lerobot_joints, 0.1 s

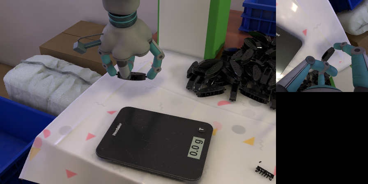R joints -8 42 15 71 4 39 -14, 729 38 51, 21 7 -98, 93 31 22, 77, tips 0 34 124, 50 25 179, -49 24 179. Camera 143 -307 502, 71 39 -59, 47 -88 -2
{"j1.pos": -7.6, "j2.pos": 42.3, "j3.pos": 15.3, "j4.pos": 71.0, "j5.pos": 3.9, "j6.pos": 39.0, "j7.pos": -13.6, "grip.pos": 42, "thumb_x.pos": 0.0, "thumb_y.pos": 33.9, "thumb_z.pos": 123.7, "index_x.pos": 49.5, "index_y.pos": 25.2, "index_z.pos": 178.7, "middle_x.pos": -49.2, "middle_y.pos": 24.5, "middle_z.pos": 178.7}

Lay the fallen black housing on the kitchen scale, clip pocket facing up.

{"j1.pos": -7.6, "j2.pos": 42.3, "j3.pos": 15.2, "j4.pos": 70.9, "j5.pos": 3.7, "j6.pos": 39.3, "j7.pos": -13.5, "grip.pos": 34, "thumb_x.pos": 0.0, "thumb_y.pos": 33.9, "thumb_z.pos": 123.7, "index_x.pos": 42.8, "index_y.pos": 23.6, "index_z.pos": 177.7, "middle_x.pos": -42.4, "middle_y.pos": 23.7, "middle_z.pos": 177.7}
